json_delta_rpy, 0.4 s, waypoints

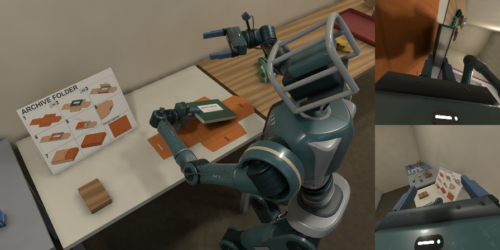R 444 -67 471, 71 70 -7, 71 -70 10, 110. L 515 -83 94, -30 -89 -36, -11 -34 93, 22. Base. Camera -117 800 1098, 44 -56 -70, -81 -59 -3

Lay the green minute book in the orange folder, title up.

{"right": {"position": {"x": -0.3, "y": 0.2, "z": 0.1}}, "left": {"position": {"x": -0.3, "y": 0.9, "z": -3.6}, "rotation": {"roll": -0.7, "pitch": 0.3, "yaw": 0.1}, "grip": 0.00}}
